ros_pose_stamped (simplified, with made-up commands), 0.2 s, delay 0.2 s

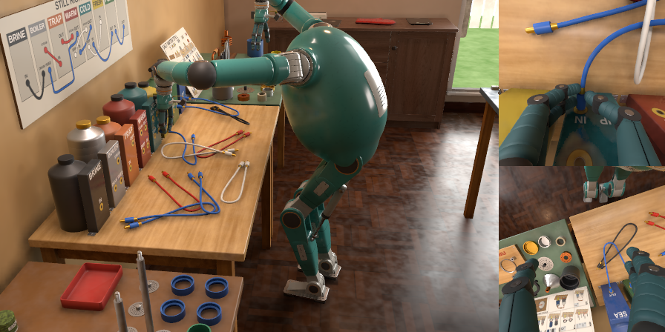R 326 -177 301, 1 0 -100, 0 100 0, 126, tips 0 -75 146, 12 74 147, -12 74 147. L 532 331 69, 6 2 -100, -25 97 1, 6, tips 0 12 144, 12 -9 146, -12 -13 146. Base. Camera -458 1879 821, 34 -82 -45, -93 -37 -2
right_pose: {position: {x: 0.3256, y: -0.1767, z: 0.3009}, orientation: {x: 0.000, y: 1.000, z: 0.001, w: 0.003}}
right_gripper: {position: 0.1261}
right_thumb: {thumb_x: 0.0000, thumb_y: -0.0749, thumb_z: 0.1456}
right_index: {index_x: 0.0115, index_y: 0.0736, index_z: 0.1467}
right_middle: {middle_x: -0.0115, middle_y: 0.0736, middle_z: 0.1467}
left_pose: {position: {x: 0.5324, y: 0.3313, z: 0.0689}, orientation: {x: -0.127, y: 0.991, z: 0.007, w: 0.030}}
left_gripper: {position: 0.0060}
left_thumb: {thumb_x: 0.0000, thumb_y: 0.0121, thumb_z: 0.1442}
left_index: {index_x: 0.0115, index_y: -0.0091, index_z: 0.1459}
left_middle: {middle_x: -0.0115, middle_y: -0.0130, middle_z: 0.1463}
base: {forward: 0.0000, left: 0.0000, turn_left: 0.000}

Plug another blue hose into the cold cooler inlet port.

right_pose: {position: {x: 0.3272, y: -0.1763, z: 0.3005}, orientation: {x: 0.000, y: 1.000, z: 0.001, w: 0.002}}
left_pose: {position: {x: 0.5459, y: 0.3343, z: 0.0707}, orientation: {x: -0.128, y: 0.991, z: 0.005, w: 0.039}}
left_gripper: {position: 0.0000}
left_thumb: {thumb_x: 0.0000, thumb_y: -0.0187, thumb_z: 0.1253}
left_index: {index_x: 0.0115, index_y: 0.0156, index_z: 0.1321}
left_middle: {middle_x: -0.0115, middle_y: 0.0129, middle_z: 0.1323}
base: {forward: 0.0002, left: 0.0001, turn_left: 0.000}
